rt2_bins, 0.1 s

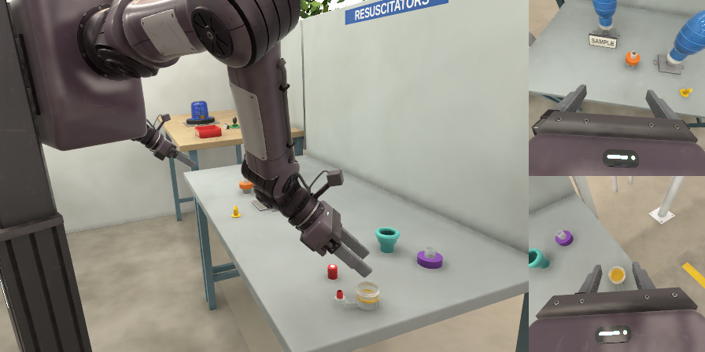R 321 -485 817, 44 -59 -68, -80 -60 0, 56. L 455 320 860, 73 -25 -64, -32 -95 0, 110. Base. Camera -222 -837 1172, 64 72 -28, 73 -68 -6

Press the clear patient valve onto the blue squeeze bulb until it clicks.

0 128 127 127 128 128 128 126 128 127 128 128 128 128 0 128 127 128
